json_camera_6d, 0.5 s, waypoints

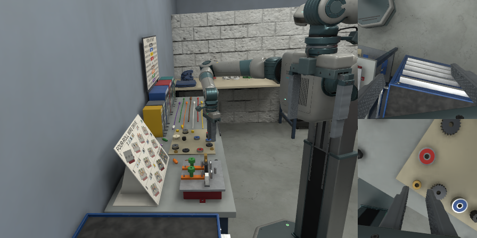R 189 110 1499, 6 94 33, -36 -29 89, 34. L 327 8 641, 6 94 33, 30 30 -90, 128. Base. Camera 684, -5 -94 -33
{"right": {"position": [0.189, 0.110, 1.499], "rotation": [-0.932, 0.167, -0.321, -0.357, -0.287, 0.889], "gripper": 0.034}, "left": {"position": [0.327, 0.008, 0.641], "rotation": [0.951, -0.151, 0.271, 0.305, 0.297, -0.905], "gripper": 0.128}, "base": [0.000, 0.000, 0.000]}

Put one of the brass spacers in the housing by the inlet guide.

{"right": {"position": [0.192, 0.165, 1.516], "rotation": [-0.933, 0.168, -0.319, -0.356, -0.288, 0.889], "gripper": 0.034}, "left": {"position": [0.327, 0.008, 0.641], "rotation": [0.951, -0.149, 0.272, 0.305, 0.297, -0.905], "gripper": 0.128}, "base": [0.000, 0.000, 0.000]}
